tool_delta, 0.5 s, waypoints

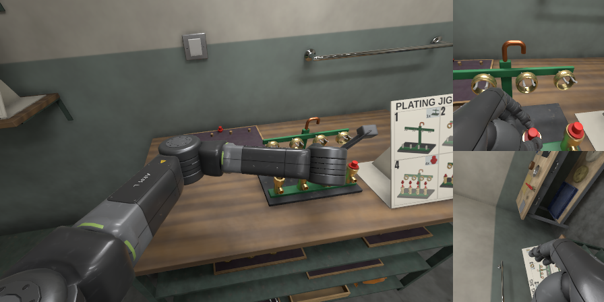R 412 -21 75, 16 -10 98, 90 43 -10, 96, tips 15 -12 123, 21 106 124, 4 106 125, -13 107 122, -28 104 102. L 276 397 413, 61 77 19, 27 2 -96, 5, tips 18 -31 124, 17 -58 125, 7 -45 63, -10 -42 56, -22 -42 51. Base. Head 33 32. Camera 1317, -4 61 79, 100 6 0

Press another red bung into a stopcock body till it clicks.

R500500500500500500500 L502500499500500500504t498502500i499495500m500502503r500501503l500501502 B500500500 E499500
